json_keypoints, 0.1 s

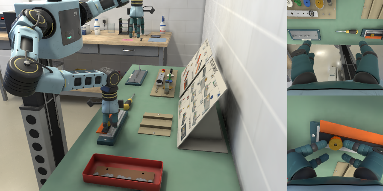R 358 -231 43, 0 0 -100, -23 97 0, 31, tips 19 -24 109, 19 23 109, -19 23 109, -19 -23 109. L 381 199 355, 0 0 -100, 0 -100 0, 112, tips 19 66 131, 19 -66 131, -19 -66 131, -19 66 131. Base. Camera 638 -1050 577, -16 90 -41, 98 18 0
{"right": {"points": [357.6, -230.3, 163.2, 363.5, -255.2, 43.2, 352.0, -205.9, 43.1], "thumb": [18.5, -23.6, 109.0], "index": [18.6, 23.3, 108.7], "middle": [-18.6, 23.1, 108.7], "ring": [-18.6, -22.8, 108.6]}, "left": {"points": [381.4, 198.9, 474.8, 381.2, 133.1, 354.8, 381.2, 264.8, 354.8], "thumb": [18.6, 66.1, 131.0], "index": [18.6, -66.1, 131.1], "middle": [-18.6, -66.1, 131.1], "ring": [-18.6, 66.1, 131.0]}, "base": [0.0, 0.0, 0.000]}

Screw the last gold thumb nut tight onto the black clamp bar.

{"right": {"points": [351.8, -219.8, 163.7, 371.3, -236.2, 43.7, 332.5, -203.8, 43.6], "index": [18.6, 23.5, 109.2], "middle": [-18.6, 22.7, 108.5], "ring": [-18.6, -23.1, 108.8]}, "left": {"points": [381.3, 199.1, 474.8, 381.1, 133.2, 354.9, 381.1, 264.9, 354.7]}, "base": [0.1, 0.0, 0.000]}
